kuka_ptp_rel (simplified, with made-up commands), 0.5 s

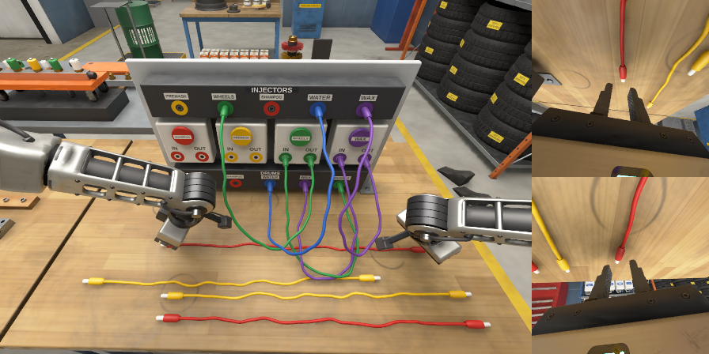R joints 71 60 -111 109 -140 80 -46, 395 -376 46, 21 -49 -85, 92 39 0, 33. L joints 83 29 -121 101 -117 88 -22, 411 225 61, 12 51 -85, -97 23 0, 28. Torso joints 481. Base. Head 0 46. Camera 120 0 555, 70 0 -72, 0 -100 0

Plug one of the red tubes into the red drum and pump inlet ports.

R: PTP_REL {A1 -3.24, A2 -2.49, A3 -0.46, A4 -4.72, A5 -1.64, A6 -3.68, A7 1.27}
